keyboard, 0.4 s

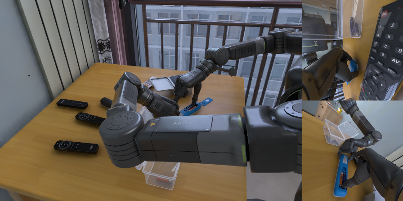R 97 523 715, -32 92 -21, -77 -39 -51, 67, tips 14 -11 123, 15 98 126, 6 44 74, -10 40 66, -21 39 60. L 57 560 659, 48 76 43, -66 -1 75, 20, tips 15 -23 124, 14 -71 125, 7 -45 62, -10 -43 56, -22 -42 51. Base. Camera 573, -3 58 82, 100 5 0

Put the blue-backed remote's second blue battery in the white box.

R> d1 r6 w1 x17 thumb 0 5 0 L> x15
